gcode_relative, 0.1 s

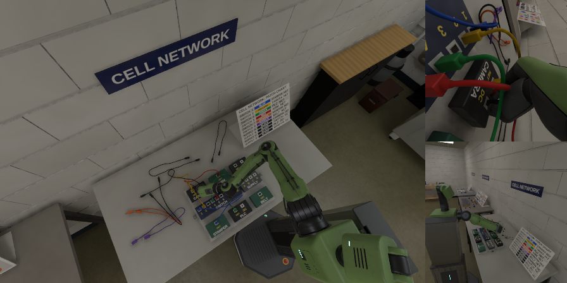R 406 -469 913, 13 -60 -79, 99 15 5, 1, tips 16 36 123, 16 60 125, 6 44 70, -10 41 61. Base. Camera 452 -210 2116, -16 -39 -91, -94 33 2

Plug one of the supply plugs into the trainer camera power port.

G91 G1 X0.1 Y3.2 Z8.9 A-0.9 B-0.1 C0.2 S6.3
M100 (middle) 0.1 0.1 1.2
M100 (ring) 0.0 0.5 1.6
